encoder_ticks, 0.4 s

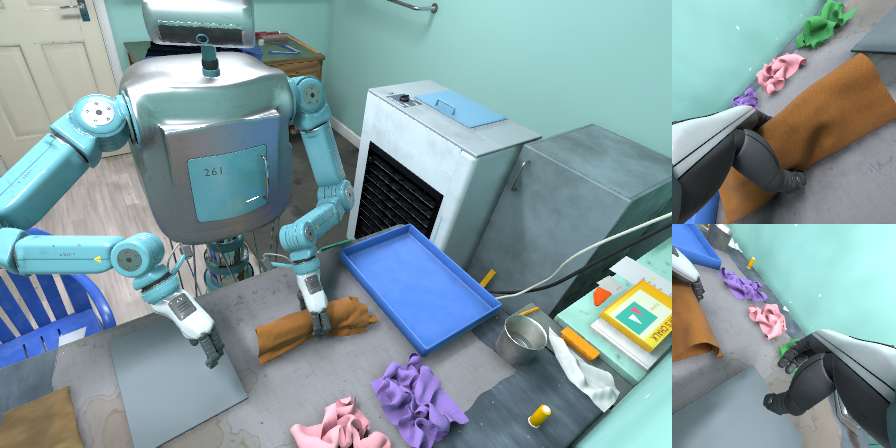R joints 58 57 -64 122 40 -62 46, 489 -197 133, 8 3 -100, 94 34 9, 45, tips 15 17 124, 21 76 125, 4 77 125. L joints 28 15 -50 106 -4 -84 52, 463 63 15, 3 0 -100, -100 1 -3, 50, tips 15 -13 124, 21 -79 125, 4 -79 125. Torso joints 318. Base. Camera 945 -253 814, -62 46 -64, 53 84 9
2705,2694,1319,3432,2503,1339,2570,45,15,17,124,21,76,125,4,77,125,2368,2215,1475,3258,1998,1092,2637,50,15,-13,124,21,-79,125,4,-79,125,318,0,0,2048

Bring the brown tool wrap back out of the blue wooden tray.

2711,2685,1317,3429,2507,1325,2568,52,15,12,124,21,82,125,4,83,125,2367,2216,1475,3258,1997,1093,2638,63,16,-4,124,22,-86,125,4,-86,125,318,0,0,2048
